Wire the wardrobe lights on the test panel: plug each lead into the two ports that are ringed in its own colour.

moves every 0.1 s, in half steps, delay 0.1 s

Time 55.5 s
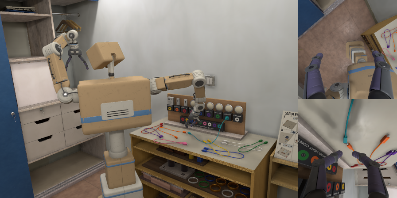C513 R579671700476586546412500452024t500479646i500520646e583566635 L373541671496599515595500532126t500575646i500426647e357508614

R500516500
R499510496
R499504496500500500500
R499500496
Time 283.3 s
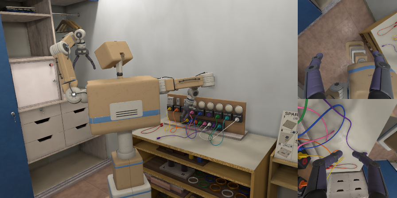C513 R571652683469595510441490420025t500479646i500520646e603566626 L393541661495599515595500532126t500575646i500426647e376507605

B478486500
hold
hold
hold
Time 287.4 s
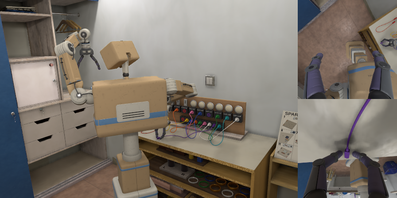C513 R516684683472593477564500423024t500480646i500520646e578592678 L397541658496599515595500532126t500575646i500426647e381507601

Rt500505500i500496500
R500500496t500505500i500496500
Rt500505500i500496500
Rt500505500i500496500
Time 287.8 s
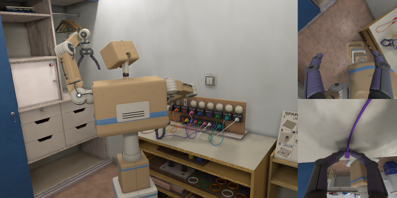C513 R516684683471593477564500423015t500484646i500516646e578592678 L397541658496599515595500532126t500575646i500426647e381507601

Rt500505500i500496500
Rt500503500i500500501
Rt500510496i500486494
Rt500519490i500472485
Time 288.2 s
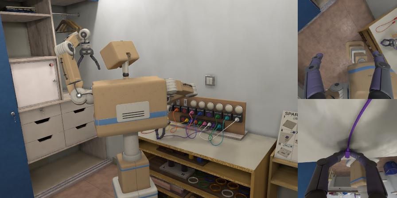C513 R515684683471593477564501423011t500487647i500514647e578592678 L397541658496599515595500532126t500575646i500426647e381507601

Rt500526484i500462475
Rt500525485
Ri500463476
Ri500463477
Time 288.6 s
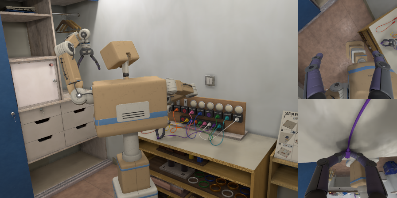C513 R516684683472593477564500423006t500490645i500512646e578593678 L397541658496599515595500532126t500575646i500426647e381507601

hold
R501492497500502500500
R503468497500508500500
R508442499500516500500t500522488i500465479
R532424500497540497500t500516493i500473486
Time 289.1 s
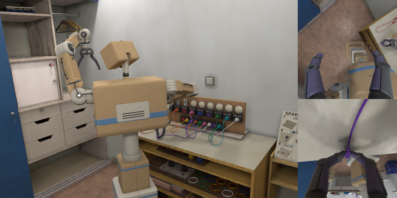C513 R517678683470593478559500419006t500490645i500512646e581590677 L397541658496599515595500532126t500575646i500426647e381507601

R559422502492562497500t500515493i500474487
R582432506490578496500t500518491i500470484
R593446506489584494500t500521489i500467481
R595452507490586491500t500524487i500464478
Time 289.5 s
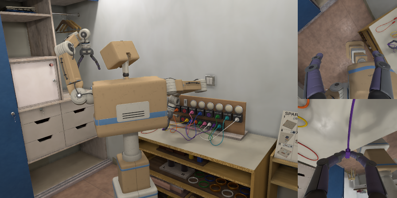C513 R533665685465593490510493401007t500489645i500512646e597579661 L397541658496599515595500532126t500575646i500426647e381507601

R597454507492586490500t500525486i500463476
R593456506494584490500
R595454507496586491500
R594456508499586492500e519478424
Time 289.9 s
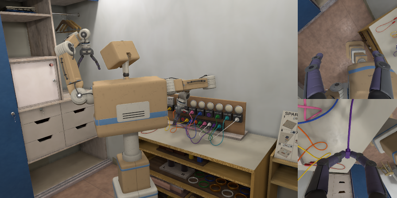C513 R554655687471595507448490415006t500489645i500512646e605571642 L397541658496599515595500532126t500575646i500426647e381507601

R591456507499586492500e514486432
R588458506500582494500e508488443
R591458507502582493500e504486451
R591460507504584494500e502486456
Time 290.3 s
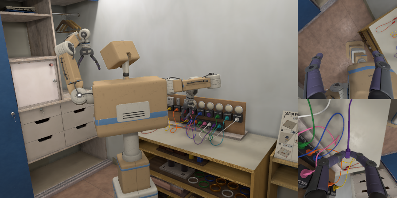C513 R576646690487596523405494469006t500489645i500512646e608568628 L397541658496599515595500532126t500575646i500426647e381507602

R591462507506586493500e498476468
R592468509508584493500e498474479
R594478510508584493500e497474493
R593496512510580494500
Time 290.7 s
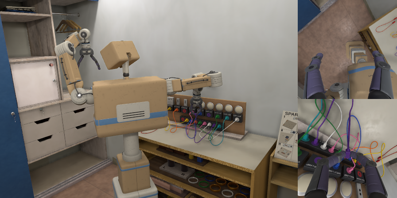C513 R597640693508595530405499531006t500489645i500512646e607562623 L397541658496599515595500532126t500575646i500426647e381507602

R588514517510574494500
R563526518508554493500
R537530518504530494500
R516524513501512497500
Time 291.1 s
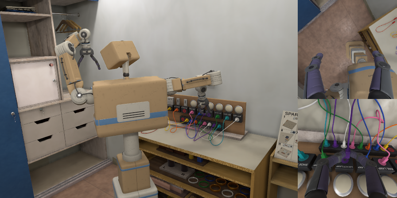C513 R610646696521593529420499560006t500489645i500512646e607563627 L397541658496599515595500532126t500575646i500426647e381507602

R505514507501504497500
R501508502t500522488i500466479
R500502500t500516492i500473486
R499500498t500510496i500482492
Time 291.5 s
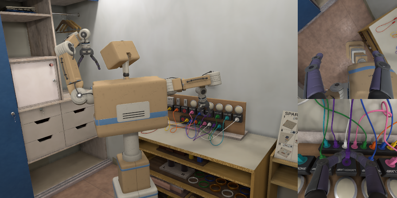C513 R611648698523593529421500561007t500489645i500512646e607564629 L397541658496599515595500532126t500575646i500426647e381507601

hold
hold
hold
R507496506500498500500
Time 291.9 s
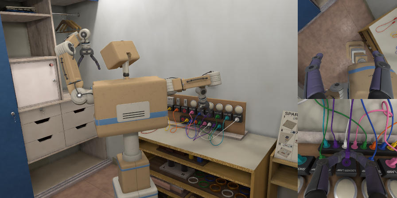C513 R611649698523593529421500561008t500488646i500512646e607564629 L397541658496599515595500532126t500575646i500426647e381507601

R514496514498496501500
R514498514499496503500
R511498511
R507496508
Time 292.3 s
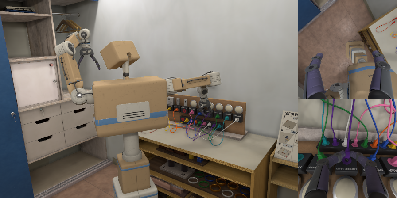C513 R614649701521594529420500559008t500488646i500512646e607565631 L397541658496599515595500532126t500575646i500426647e381507602

R507494506
R504496505
R504498505
R504498505
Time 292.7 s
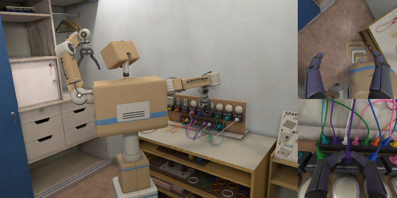C513 R615649702521594529420500560008t500488646i500512646e607565632 L397541658496599515595500532126t500575646i500426647e381507601

R505498507t500514493i500478489
R505498507t500517492i500474487
R507498508t500519490i500471484
R509498512t500521489i500467481
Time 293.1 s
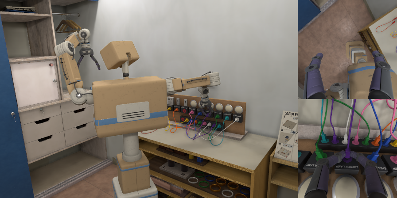C513 R616649703520594528419500559007t500489645i500512646e607566633 L397541658496599515595499532126t500575646i500426647e381507602

R512498515t500524487i500464478
R512498515t500524486i500463476
hold
hold
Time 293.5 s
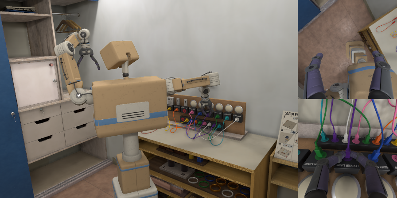C513 R617649704520594528419500559006t500490645i500512646e607566634 L397541658496599515595499532126t500575646i500426647e381507602

R509498512
R512500515
R512500515
hold
R512500515
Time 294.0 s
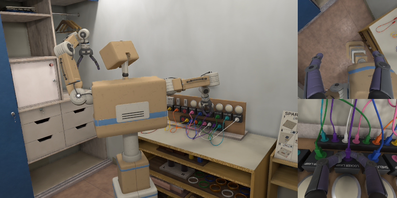C513 R617649704520594528419500559006t500490645i500512646e607566635 L396541657496599515595499532126t500575646i500426647e381507602

hold
R511500513t500519490i500471484
R507500506t500507497i500489496
R500500500t500499500i500501500
R499500498t500497500i500503500
R499500498t500495500i500504500
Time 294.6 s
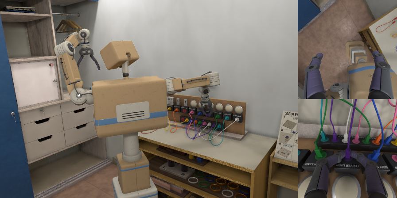C513 R617649704521593529420500559012t500487645i500515646e607566634 L397541658496599515595500532126t500575646i500426647e381507602

R496498495t500493500i500506500
R494494490t500493501
R485478478504496500500i500503501
R479462468511494500500t500498501
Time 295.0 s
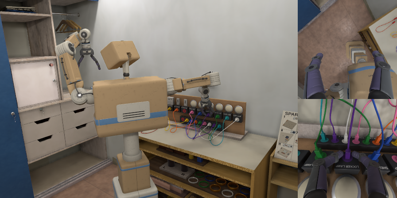C513 R615648703520593530419499559023t500480646i500520646e607565631 L397541658496599515595500532126t500575646i500426647e381507601

R479454459514492499500
R484454455514490497500e499488421
R493470460509492496500e496494437
R499488470506496498500
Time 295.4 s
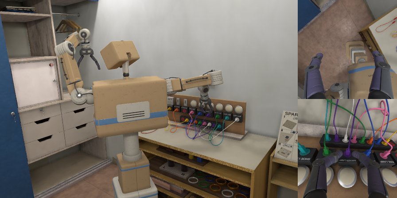C513 R612640694521589540415496553024t500479646i500520647e607561616 L397541658496599515595500532126t500575646i500426647e381507601

R500496485502498499500
hold
hold
hold
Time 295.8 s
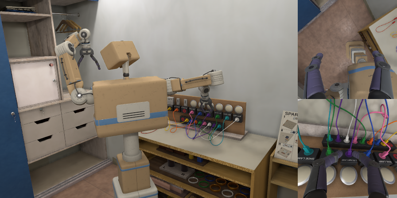C513 R613640693520589541415495553024t500479646i500520647e607561614 L397541658496599515595500532126t500575646i500426647e381507602

hold
hold
B501501500
B505503500
B510506500
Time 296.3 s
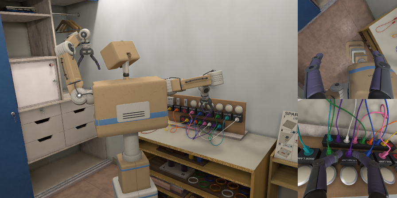C513 R612640694520589541415495553024t500479646i500520647e606561614 L397541659495599515595500532126t500575646i500426647e380507602

B516510500
B522514500
B527517500
B532520501
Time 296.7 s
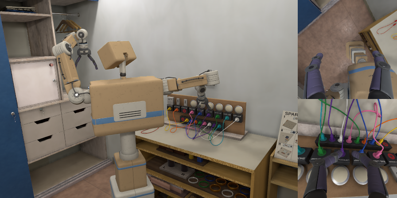C513 R604640700520589541415495553024t500479646i500520647e598561621 L389541665495599515595500532126t500575646i500426647e372508609

R499498498 B536523501
B539525500
B543527500
B546529501
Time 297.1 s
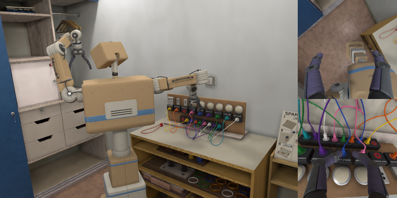C513 R589640712520589541415495553024t500479646i500520647e583561633 L373541677495599515595500532126t500575646i500426647e357507621

B548530501
B551532500
B551532500
B552533501
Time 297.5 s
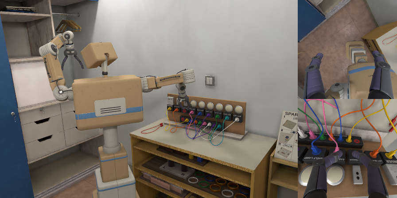C513 R569640729520589541415495553024t500479646i500520647e563561649 L354541694495599515595500532126t500575646i500426647e338507637

B551532501
B551532501
B550531500
B548530500
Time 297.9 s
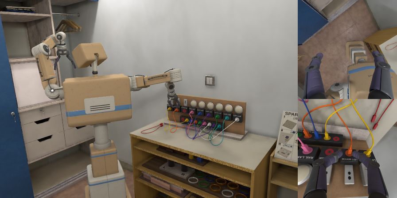C513 R549640745520589541415495552024t500479646i500520647e543561666 L334541709495599515595500532126t500575646i500426647e318507653

B544528501
B541526501
B537523500
B533521500
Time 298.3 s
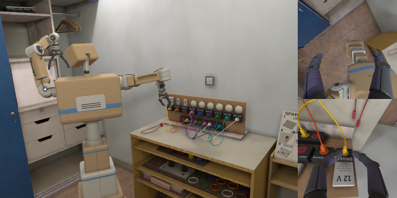C513 R532640759520589541415495552024t500479646i500520647e526561679 L317541723496599515595500532126t500575646i500426647e301507666

B529518500
B525516500
B519512500
B514509501
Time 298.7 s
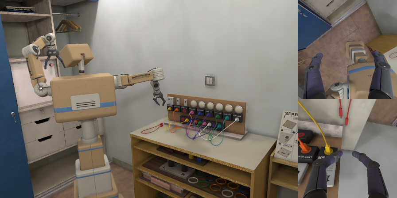C513 R521640768520589541415496552024t500479646i500520647e516561687 L306541732496599515595500532126t500575646i500426647e291507674

B508505500
hold
hold
hold
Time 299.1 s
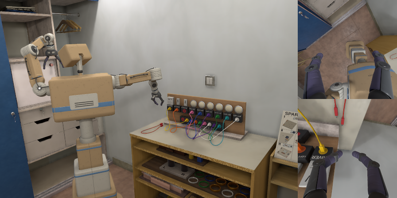C513 R520640768520589541415495552024t500479646i500520647e515561689 L305541732495599515595500532126t500575646i500426647e289507675

hold
hold
hold
hold
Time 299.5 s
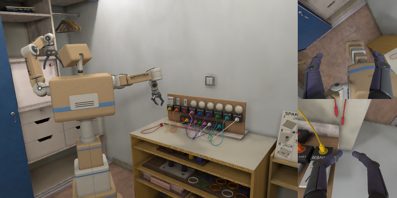C513 R520640769520589541415495552024t500479646i500520647e515561689 L305541733495599515595500532126t500575646i500426647e289507676

hold
R502496482499500498500t500505500i500494500
R504498466499500496500
R508502454495502493500t500505500i500494500
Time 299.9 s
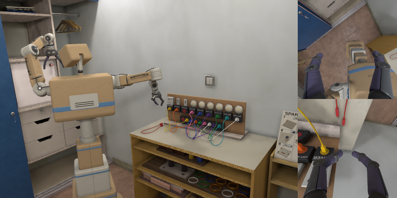C513 R521640765521589540415497552017t500483646i500516647e514560686 L305541732495599515595500532126t500575646i500426647e289507676

R509510447492502490500t500505500i500494500
R507526452491500488500t500505500i500495500
R507542458492500490500t500503499i500496498
R503554471t500510496i500485494
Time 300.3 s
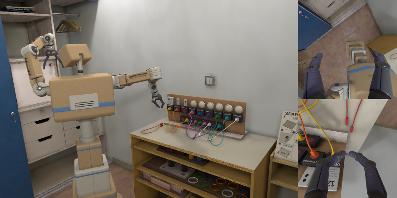C513 R523646756528589535415506553006t500488646i500511647e513559683 L305541732495599515595500532126t500575646i500426647e289507676

R502558482t500504499i500494498
R501562491502500499500t500507497i500489495e506532504
R500564494504500500500t500497502i500504502
R499562496509498501500t500498501
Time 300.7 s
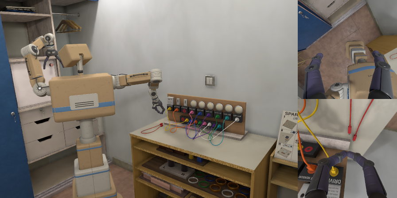C513 R523660754528589535415506553000t500492645i500505644e515565684 L305541732495599515595500532126t500575646i500426647e289508676

R499560496511496500500
R499552496509496501500
R499540496509498501500
R499528496507498502500
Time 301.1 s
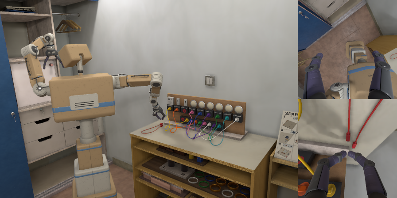C513 R523672754527587542414502551002t500490646i500509646e515571684 L305541732495599515595500532126t500575646i500426647e289508676

R499516496505498502500
R499508496e500512494
R499504496503500501500
hold
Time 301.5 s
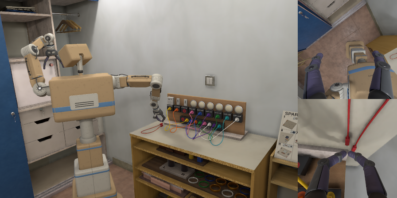C513 R523675753526586544414500551003t500490646i500509646e515573683 L305541732495599515595500532126t500575646i500426647e289507676

hold
hold
R496510495499502498500
R494524491499504498500
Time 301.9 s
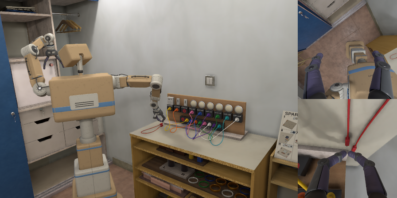C513 R523676753527586544414500551003t500490646i500509646e515574684 L305541732495599515595500532126t500575646i500426647e289507676

R495522493
R495514493500502500500t500494500i500507500
R496506495t500491500i500510500
hold
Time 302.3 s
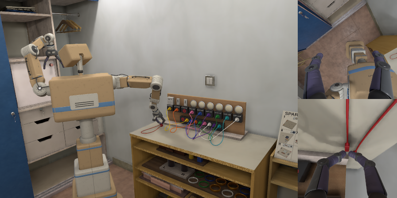C513 R523680752528586543415501553012t500485646i500513646e515576686 L305541732495599515595500532126t500575646i500426647e289507676

hold
R499498498
R499508498
R499518498
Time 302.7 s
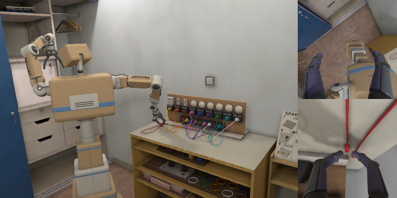C513 R523681752528586543415501553021t500481646i500519646e515577686 L305541732495599515595500532126t500575646i500426647e289507676

R499518498
R499510496
R499502496
hold
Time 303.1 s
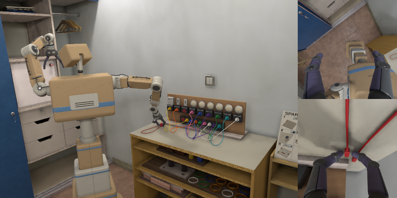C513 R523684752528586544415500553021t500481646i500519646e515579688 L305541732495599515595500532126t500575646i500426647e289507676

Rt500504500i500496500
hold
Rt500504500
Rt500504500i500496500
Rt500504500i500496500
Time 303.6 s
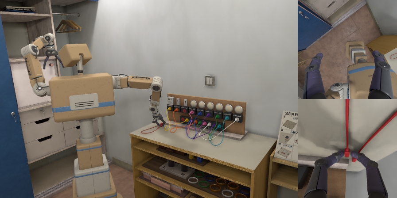C513 R523684752528586543415501553014t500485646i500515646e515579688 L305541732495599515595500532126t500575646i500426647e289507676

Rt500504500i500496500
Rt500501500i500499500
Rt500510496i500485494
Rt500520489i500472484
Rt500526485i500463476
Rt500523487i500467480
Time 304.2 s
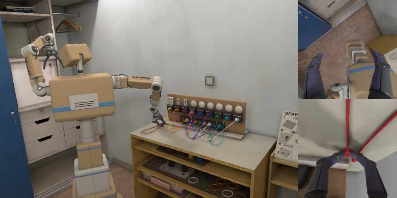C513 R523684752528586543415501553007t500488645i500512646e515579688 L305541732495599515595500532126t500575646i500426647e289507676

Rt500516492i500476487
Rt500510496i500484493
hold
hold
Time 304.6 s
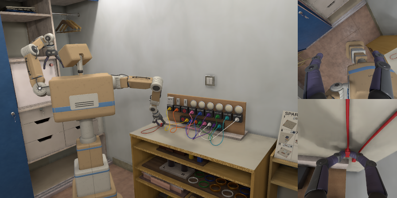C513 R523684752527586543415501553008t500488645i500512646e515579688 L305541732495599515595500532126t500575646i500426647e289507676

R499476498
R499452498503498501500
R499424498506498500500e493464455
R499404496508498499500t500514493i500480490e487452445
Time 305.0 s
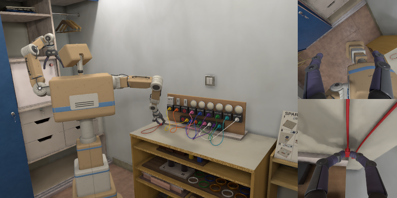C513 R523678752527585545415499552008t500488645i500512646e515574682 L305541732495599515595500532126t500575646i500426647e289507676

R499392496508498499500t500512494i500482491e483442446
R503388497508498499500t500515493i500478489e479440452
R516382491512500502500t500517491i500474486e469436439
R534384482514502503500t500520490i500471484e461440434
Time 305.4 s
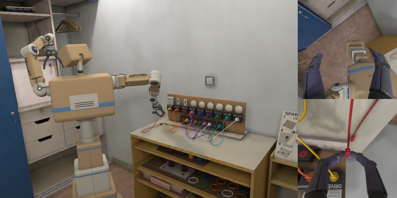C513 R523655752527582550414497551007t500488645i500512646e510560670 L305541732495599515595500532126t500575646i500426647e289507676

R566416465509508501500t500522488i500468481
R595446452503512497500t500524486i500465477
R609474448496512495500
R614492446490510496500
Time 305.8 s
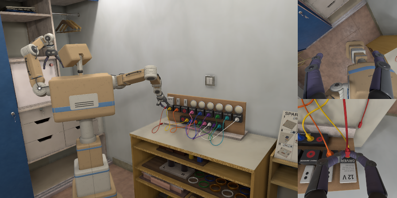C513 R543639743531581551418496557006t500489645i500512645e504553663 L305541732495599515595500532126t500575646i500426647e290507676

R606522452487508499500t500521489i500468481
R591552459486508501500t500522488i500466479
R557586475488506503500t500524487i500465478
R523606493
